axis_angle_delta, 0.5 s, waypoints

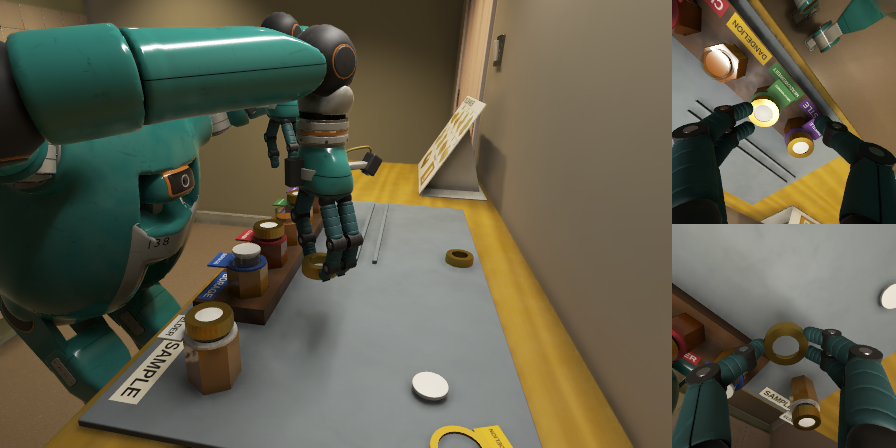R 516 -184 104, 0 0 -100, 77 -64 0, 38, tips 0 -27 145, 12 28 146, -12 29 146. L 344 98 151, 0 1 -100, -78 62 1, 65, tips 0 42 145, 12 -40 146, -12 -40 146. Base. Camera 664 -628 330, -26 90 -36, 96 29 2

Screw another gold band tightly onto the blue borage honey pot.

right position: -6.1 0.2 3.1; rotation: 0.00 0.01 1.00 51.7; gripper: 2.4; thumb: 0.0 3.0 -1.2; index: 0.0 -2.4 -0.8; middle: 0.0 -2.6 -0.9
left position: 0.0 0.0 0.1; gripper: 6.5; thumb: 0.0 0.0 0.0; middle: 0.0 0.0 0.0
